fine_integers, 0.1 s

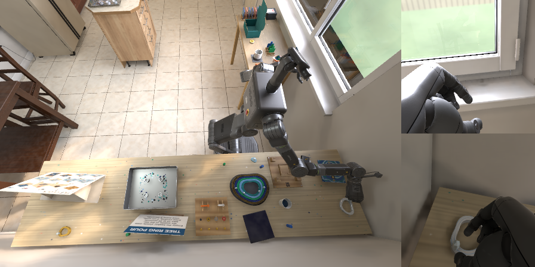R 597 -534 67, 40 -19 -90, -15 -98 14, 15, tips 15 26 124, 16 68 125, 6 44 74, -10 40 66, -21 39 60. L 422 330 175, 49 -49 -72, -87 -28 -40, 13, tips 15 -27 125, 15 -67 126, 7 -43 74, -10 -41 66, -21 -39 59. Base. Camera -358 -614 1154, -4 41 -91, 100 5 -2
59651,-53427,6706,29024,-1829,6274,1485,1483,2619,12417,1554,6830,12524,605,4378,7444,-988,4041,6630,-2127,3913,5993,42185,33036,17546,21829,-18487,11465,1310,1521,-2709,12481,1511,-6690,12551,652,-4349,7438,-972,-4077,6628,-2123,-3872,5945,0,0,0

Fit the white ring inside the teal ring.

59677,-53721,6416,29025,-1830,6260,1522,1468,2630,12417,1531,6851,12521,600,4371,7446,-990,4040,6639,-2101,3917,6000,42184,33044,17545,21822,-18468,11475,1310,1522,-2709,12481,1511,-6690,12551,652,-4349,7438,-972,-4077,6627,-2123,-3872,5945,4,-12,-2
